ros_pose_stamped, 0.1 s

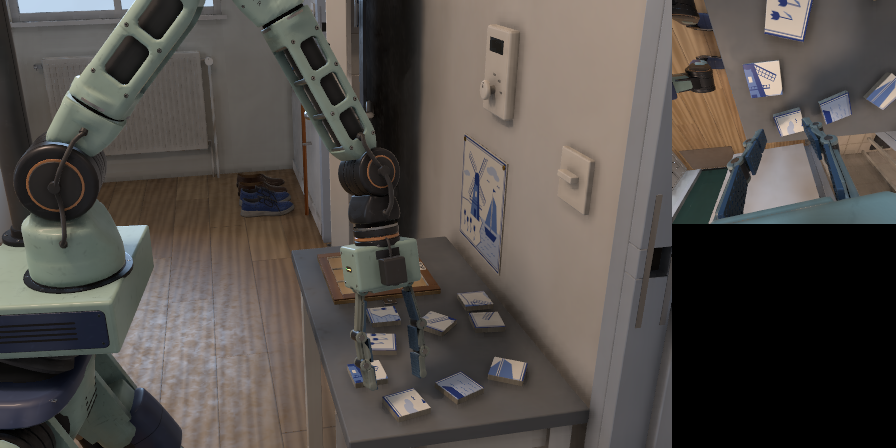R 473 -92 58, 10 -29 -95, 95 31 0, 64. Base. Camera 348 -938 631, 5 92 -38, 100 -6 -2
pose: {position: {x: 0.4729, y: -0.0925, z: 0.0583}, orientation: {x: 0.579, y: 0.801, z: -0.090, w: 0.125}}
gripper: {position: 0.0640}
base: {forward: 0.0000, left: 0.0000, turn_left: 0.000}

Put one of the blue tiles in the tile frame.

pose: {position: {x: 0.4759, y: -0.0944, z: 0.0568}, orientation: {x: 0.579, y: 0.801, z: -0.090, w: 0.125}}
base: {forward: 0.0000, left: -0.0001, turn_left: 0.000}
